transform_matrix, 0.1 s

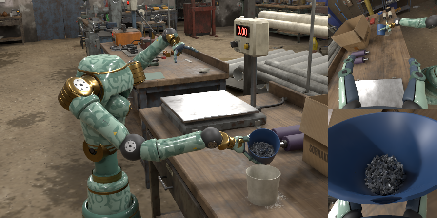R 619 40 111, 73 60 -33, 23 -67 -71, 82, tips 0 -45 97, 0 48 96. L 213 327 348, 73 -54 -42, -68 -65 -34, 83, tips 0 50 96, 0 -49 97. Camera 966 -1126 632, -49 82 -30, 86 50 -5
right matrix: 0.648 0.230 0.726 0.619 -0.437 -0.669 0.601 0.040 0.624 -0.707 -0.333 0.111; gripper: 0.082; thumb: 0.000 -0.045 0.097; index: 0.000 0.048 0.096
left matrix: 0.088 -0.675 0.732 0.213 -0.534 -0.653 -0.538 0.327 0.841 -0.344 -0.418 0.348; gripper: 0.083; thumb: 0.000 0.050 0.096; index: 0.000 -0.049 0.097

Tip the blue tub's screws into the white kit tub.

right matrix: 0.643 0.227 0.731 0.618 -0.442 -0.669 0.597 0.039 0.625 -0.708 -0.330 0.112; gripper: 0.067; thumb: 0.000 -0.013 0.098; index: 0.000 -0.003 0.093
left matrix: 0.087 -0.675 0.733 0.213 -0.534 -0.652 -0.538 0.327 0.841 -0.345 -0.417 0.348
